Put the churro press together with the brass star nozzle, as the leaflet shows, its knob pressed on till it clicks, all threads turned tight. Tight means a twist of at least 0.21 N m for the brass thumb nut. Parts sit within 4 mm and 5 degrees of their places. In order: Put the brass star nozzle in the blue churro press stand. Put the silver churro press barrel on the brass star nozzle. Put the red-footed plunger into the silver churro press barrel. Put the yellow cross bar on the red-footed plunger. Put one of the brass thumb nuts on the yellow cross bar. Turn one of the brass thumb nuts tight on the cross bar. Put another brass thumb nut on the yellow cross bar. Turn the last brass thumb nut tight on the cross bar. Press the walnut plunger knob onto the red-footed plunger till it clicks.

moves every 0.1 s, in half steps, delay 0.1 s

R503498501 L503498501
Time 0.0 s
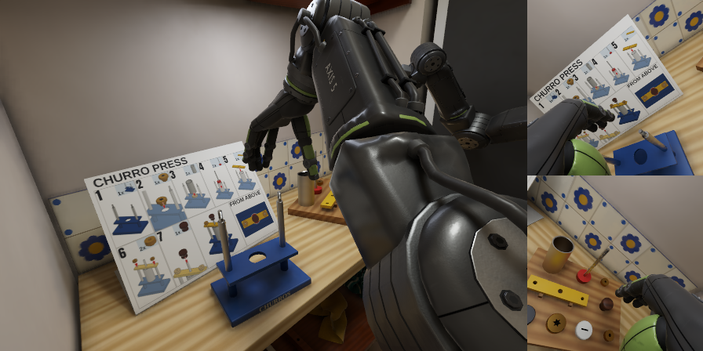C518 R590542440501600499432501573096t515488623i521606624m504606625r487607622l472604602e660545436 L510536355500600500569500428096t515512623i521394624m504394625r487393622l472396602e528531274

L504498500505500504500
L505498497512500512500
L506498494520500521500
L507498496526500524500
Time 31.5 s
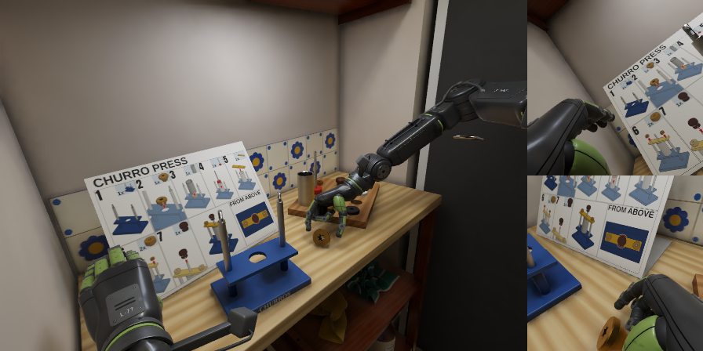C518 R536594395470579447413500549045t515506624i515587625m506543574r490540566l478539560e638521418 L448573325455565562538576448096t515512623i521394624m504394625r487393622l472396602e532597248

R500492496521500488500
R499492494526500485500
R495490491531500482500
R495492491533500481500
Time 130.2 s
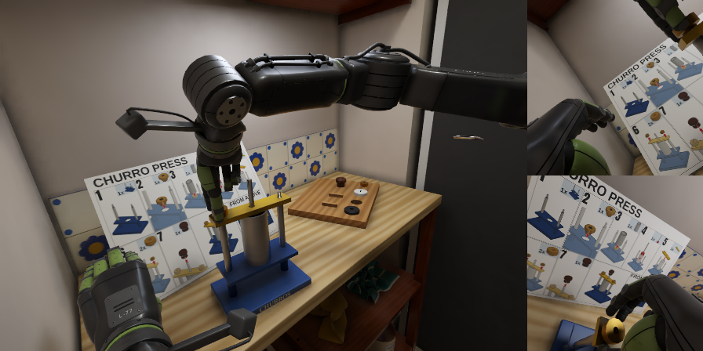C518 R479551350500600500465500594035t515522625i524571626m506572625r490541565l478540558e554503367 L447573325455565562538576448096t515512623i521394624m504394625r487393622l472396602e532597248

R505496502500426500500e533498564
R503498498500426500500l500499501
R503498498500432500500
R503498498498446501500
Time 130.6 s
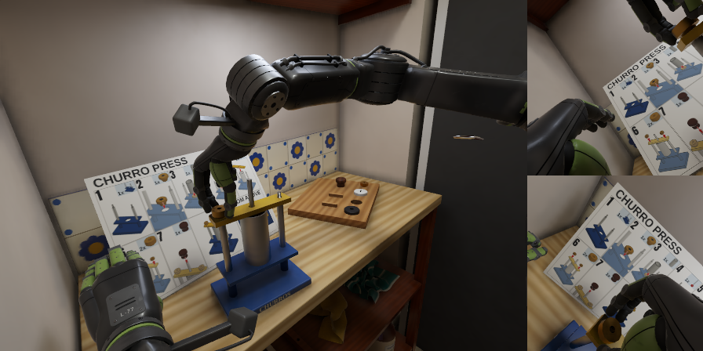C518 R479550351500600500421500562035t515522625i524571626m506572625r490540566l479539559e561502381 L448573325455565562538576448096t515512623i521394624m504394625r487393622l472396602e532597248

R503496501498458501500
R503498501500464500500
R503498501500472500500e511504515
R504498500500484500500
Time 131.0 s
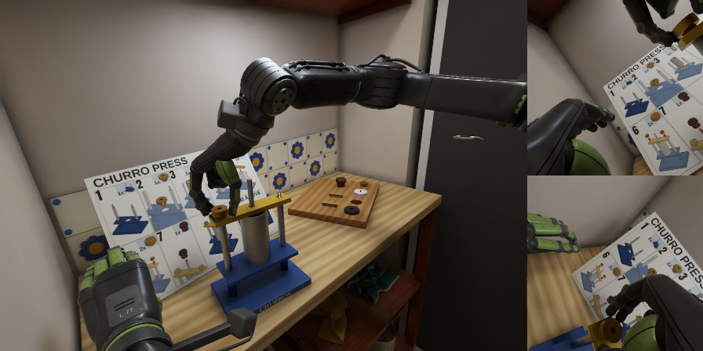C518 R479550351500600500405500530035t515522625i524571626m506572625r490540566l478539560e566506389 L447573325455565562538576448096t515512623i521394624m504394625r487393622l472396602e532597248

hold
hold
hold
Rt500506500i500493500m500495500
R504498503498502501500
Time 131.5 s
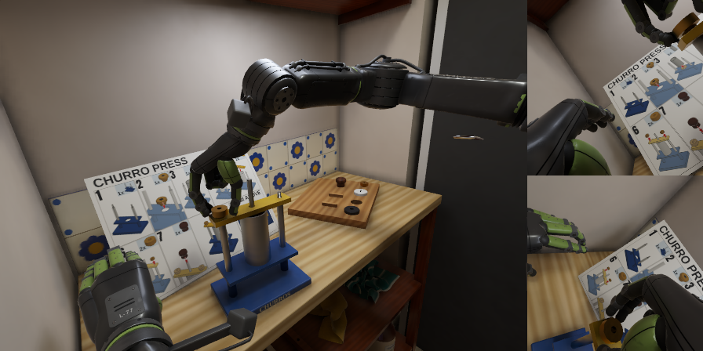C518 R479550351500600500403500524034t515522625i524571626m506571625r490540566l478539560e566505390 L447573325455565562538576448096t515512623i521394624m504394625r487393622l472396602e532597248

Rt500506500i500493500m500495500
Rt500506499i500498499m500500499
Rt500507498i499494498m500496498
Rt501520493i498488496m500490496r500500498l501501498
Rt503531487i497481493m499483493r500500497
Rt504534485i497479493m499482493r500500497l501501497
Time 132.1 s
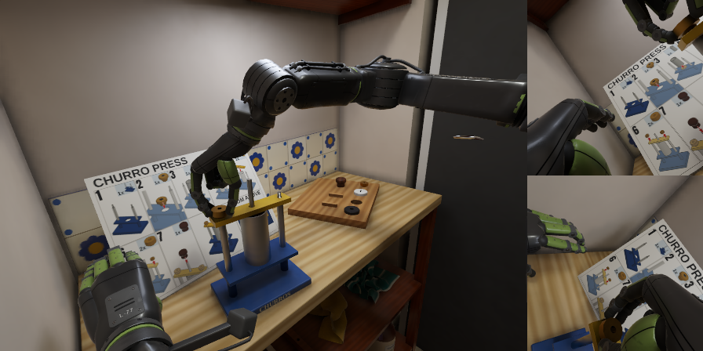C518 R479551351500600499403500524023t515529624i524566626m507568625r490540566l478539559e567506390 L447573325455565562538576448096t515512623i521394624m504394625r487393622l472396602e532597248

R504496500501502502500r500500497
R504496503501514502500r500500497l500500498
R504496503500528500500r500500497l500500498
R504496503500536500500m499482492r500500497l500500498
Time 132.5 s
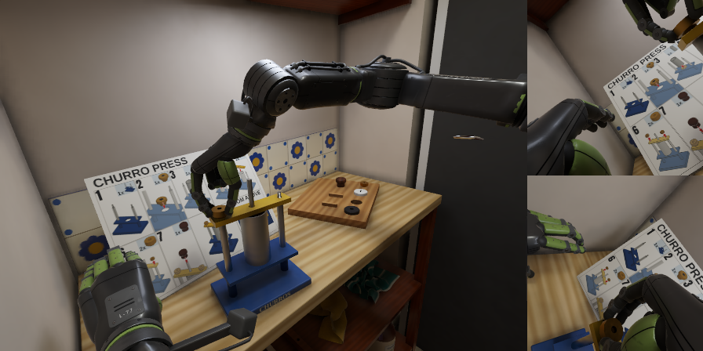C518 R479551351499600500404500528020t515530624i525564626m506567625r490540562l479540556e566505389 L447573325455565562538576448096t515512623i521394624m504394625r487393622l472396602e532597248

R504498503500536500500
R504498503500526500500r500501497l500501498
R504496503500516500500
R505496504500512500500t510533485l500501498
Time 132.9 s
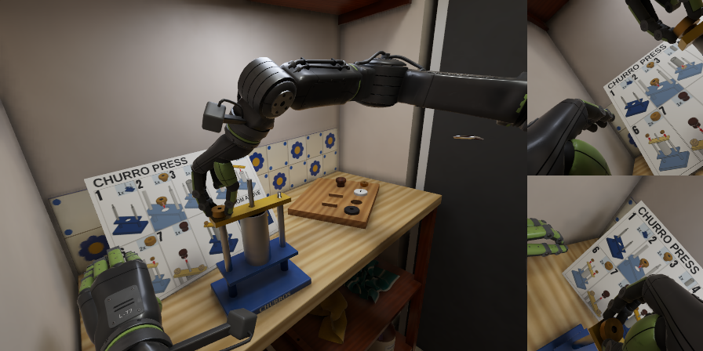C518 R479551350499600499413500549020t511531624i525563626m506567625r490541559l479540554e564504386 L447573324455565562538576448096t515512623i521394624m504394625r487393622l472396602e532597248

R505496504502512499500m500481492r499501498l500501498
R505496504502512499500
R505496504500512500500
R505498504500510500500t512533485m498481492r500501500
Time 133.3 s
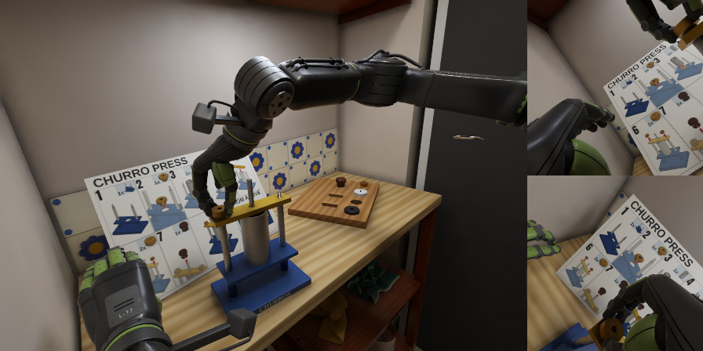C518 R479551350500600500417500556020t511531624i525563626m507567625r490542556l478542551e563503384 L447573325455565562538576448096t515512623i521394624m504394625r487393622l472396602e532597248

R504498503500510500500
R505496504500510500500t513534485e497492490
R505496504500510500500
R503498501500500500500t514533484i495481492
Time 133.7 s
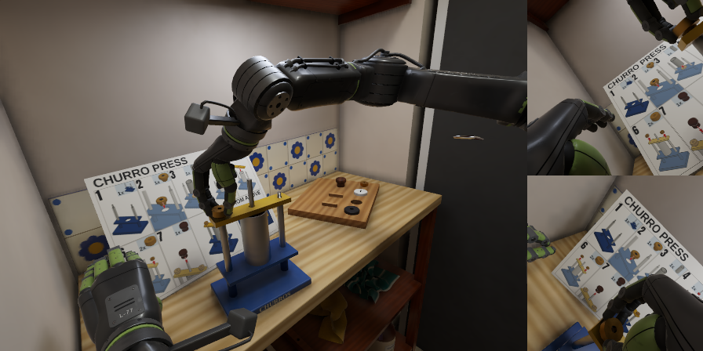C518 R479551350499600499421500561019t510531624i526563626m506567625r490543556l478542551e562503382 L447573325455565562538576448096t515512623i521394624m504394625r487393622l472396602e532597248

hold
Rt515534484
hold
hold
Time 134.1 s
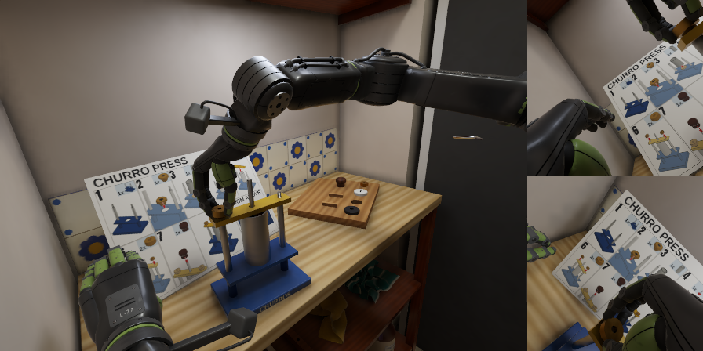C518 R479551350499600499420500560020t511530624i525563625m505567625r490543556l478542551e562503382 L447573325455565562538576448096t515512623i521394624m504394625r487393622l472396602e532598248

Rt515533486i496482493m500483493
Rt508517495i498491497m500491497
R504496500t499500500i500501500m499500500
Rt499498500i500502500m500502500
Rt500496500i500504500m500504500
Rt502488500i500512500m500511500r500499502l500499502
Rt503481500i501520499m500518500r500499504l500499503
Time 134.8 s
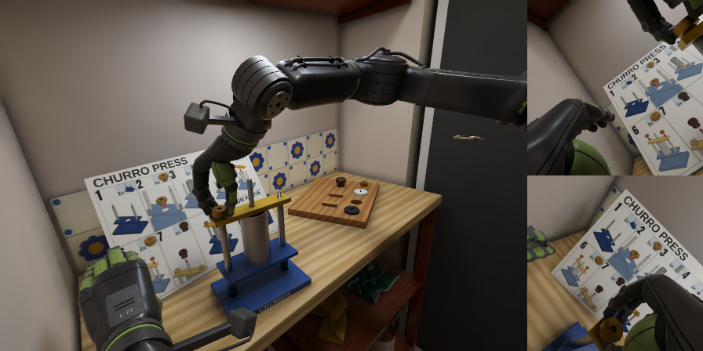C518 R479550351499600499421500561028t511526624i526567626m505571625r490543556l478542551e562503382 L447573325455565562538576448096t515512623i521394624m504394625r487393622l472396602e532598248

Rt503485500i498516499m501511500r500497505l501498506
Rt502493500i498507500m501504500r500499506l500499504
R503498501i498500500m501499500l500500503
Rr500501503l500500502
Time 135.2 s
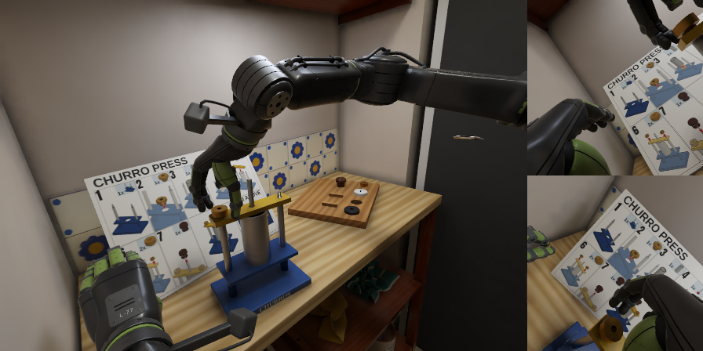C518 R479550350499600499421500561059t514510624i524585625m506584626r490540563l478540557e562503382 L447573325455565562538576448096t515512623i521394624m504394625r487393622l472396602e532598248

Rt501500500i500499500r500500502
Rr500500502
R503496501l501500501
R503494501r500500501
R503474501
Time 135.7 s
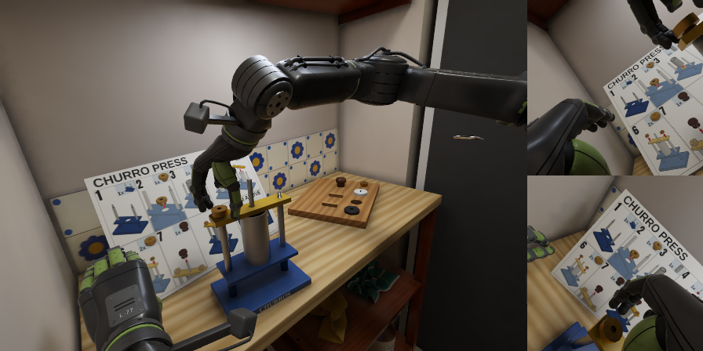C518 R479550351499600499421500561058t515510624i524583625m506584626r490541566l479540559e562503382 L447573325455565562538576448096t515512623i521394624m504394625r487393622l472396602e532598248

R504444500l500499501
R510418506
R518402515
R537414537500504500500e534452520
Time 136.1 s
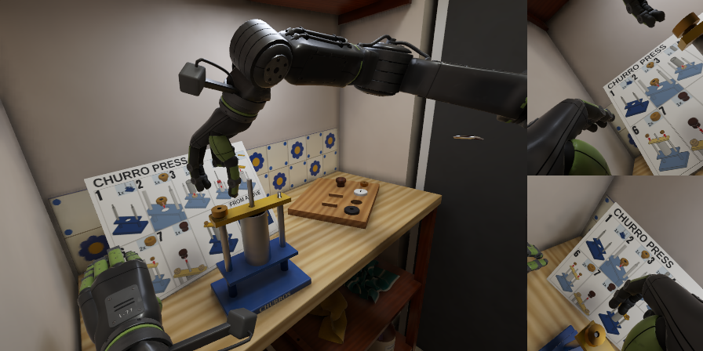C518 R480538351499600499421500561058t515510624i524583625m506584626r490540566l479539560e563498382 L447573325455565562538576448096t515512623i521394624m504394625r487393622l472396602e532598248

R558444559500510500500e550456541
R573480574500514500500e560478558
R578510578500516500500e562502566
R577530576500516500500e564514565
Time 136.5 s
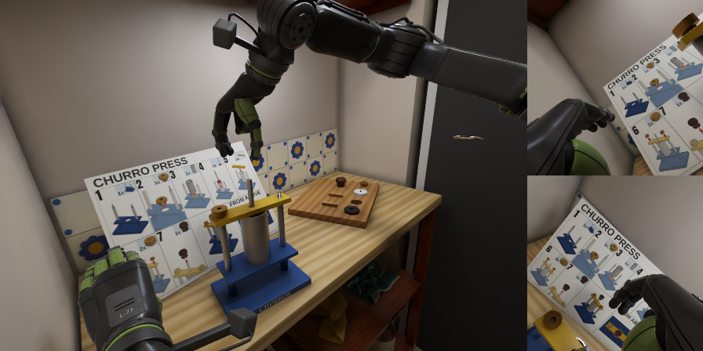C518 R493528364499600500425499567058t515510624i524583625m506584626r490540566l479539560e573490390 L448573325455565562538576448096t515512623i521394624m504394625r487393622l472396602e532597248

R574536575499514498500e565518560
R574536575499514498500
R577536576499514498500
R577536576502514499500
